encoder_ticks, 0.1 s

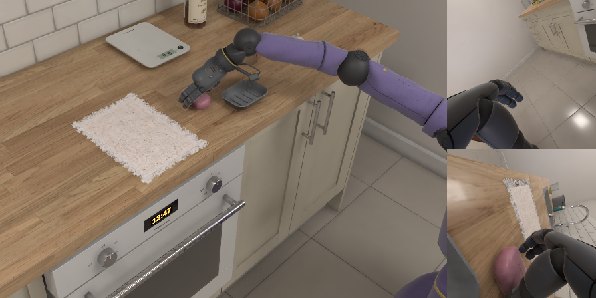R joints -5 103 27 42 102 -54 -55, 490 -846 939, 0 -53 -85, 100 1 0, 75, tips 17 -5 106, 26 86 107, 7 86 107. L joints 121 6 -67 111 72 -116 95, 477 -21 972, 0 0 -100, -100 0 0, 83, tips 17 11 104, 26 -92 107, 7 -92 107. Torso joints 127. Camera 1388 41 1842, -57 -50 -65, -69 72 5
1993,3223,2357,2524,3209,1431,1425,75,17,-5,106,26,86,107,7,86,107,3424,2119,1285,3307,2871,728,3133,83,17,11,104,26,-92,107,7,-92,107,127

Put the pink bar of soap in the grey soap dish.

1997,3216,2354,2534,3201,1436,1431,75,17,-5,106,26,86,107,7,86,107,3424,2119,1285,3307,2871,728,3133,83,17,11,104,26,-92,107,7,-92,107,127
